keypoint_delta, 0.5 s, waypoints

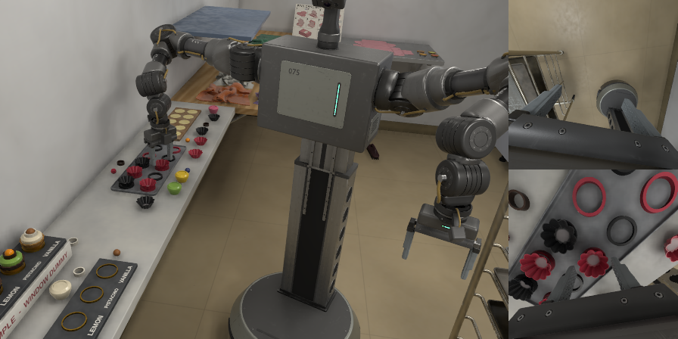R -297 753 1451, 0 100 0, 69 0 73, 64. L 421 599 740, 0 100 0, -88 0 47, 110. Base. Camera 1644, 3 47 88, 100 -6 0

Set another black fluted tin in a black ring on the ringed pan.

R500459500497500497505500505 L500500500 B500500500
